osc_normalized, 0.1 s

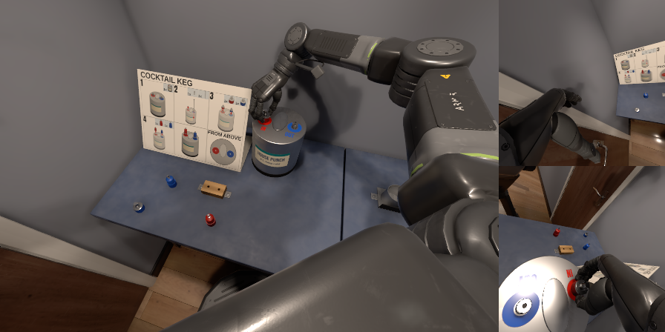R 516 -285 212, 0 0 -100, -10 100 0, 25, tips 7 26 124, 26 64 125, 6 69 125, -10 43 56, -22 41 51. L 343 354 612, 0 0 -100, -100 0 0, 96, tips 15 12 123, 21 -106 124, 4 -106 125, -13 -107 122, -28 -104 102. Base. Head -23 54. Camera 58 -29 664, 53 -23 -81, -40 -92 0

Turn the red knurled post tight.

[-0.002, 0.000, 0.014, 0.000, 0.000, 0.000, 0.34, 0.009, -0.022, 0.002, 0.002, 0.026, 0.002, 0.000, 0.018, 0.001, 0.001, -0.005, 0.007, 0.000, 0.000, 0.000, 0.000, 0.000, 0.000, 0.000, 0.000, 0.000, -1.00, 0.000, 0.000, 0.000, 0.000, 0.000, 0.000, 0.000, 0.000, 0.000, 0.000, 0.000, 0.000, 0.000, 0.000, 0.000, 0.000, 0.000, 0.000, 0.000, 0.000]
